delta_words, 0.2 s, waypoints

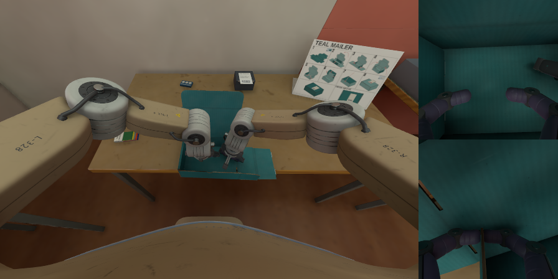R 94 634 341, 0 97 24, -89 -11 44, 0, tips 0 -16 124, 0 -1 127. L -27 582 321, 1 93 37, 100 0 -4, 43, tips 0 30 130, 0 -29 130. Base. Head 0 55. Camera 632, 0 82 57, 100 0 0

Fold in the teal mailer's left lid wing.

R right 3 down 12 near 3 tipaway 0t500503502i500489497 L left 1 down 26 away 2 tipaway 0 open 1t500500500i500499500 B500500500
